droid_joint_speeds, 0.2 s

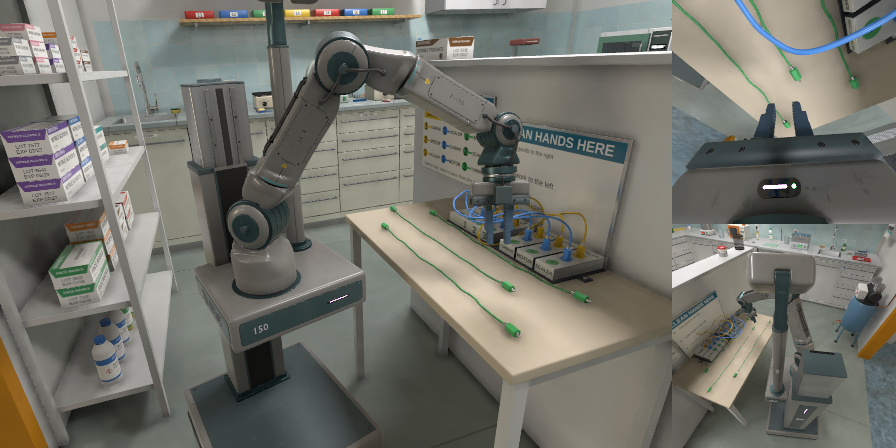R joints -38 28 24 95 -29 62 -66, 397 401 828, 21 -13 -97, 65 76 4, 24. Torso joints 320. Base. Camera 884 -295 1193, -79 48 -37, 53 84 -5

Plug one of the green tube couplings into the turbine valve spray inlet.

[-0.57, 0.09, -0.21, 0.29, -0.95, -0.08, 0.42, 0.78, 0.000, 0.000, 0.000, 0.00]
